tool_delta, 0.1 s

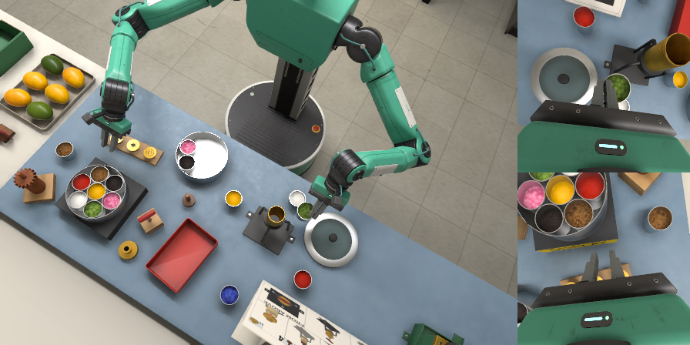R -402 1099 533, -29 86 -42, -87 -5 49, 22. L 266 1069 307, -30 85 -44, -87 -6 49, 3. Base. Camera 1194, 8 92 38, 100 -9 0

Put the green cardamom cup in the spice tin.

R522544522497501504500 L482556495495499507497 B500500500
